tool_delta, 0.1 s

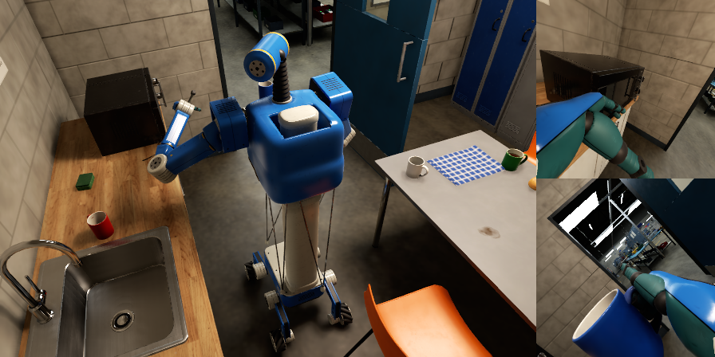R -74 935 1868, -95 1 32, 32 1 95, 0, tips 65 95 80, 23 46 56, 5 45 53. L -469 901 1626, 30 59 75, 93 0 -37, 96, tips 15 12 123, 21 -106 124, 4 -106 125. Base. Camera 2034, -4 65 76, 100 7 0

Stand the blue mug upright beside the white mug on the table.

R501499499500500500500t499500500i500502500m500503499 L500501499500500500500t500500500i500500500m500500500 B506492436
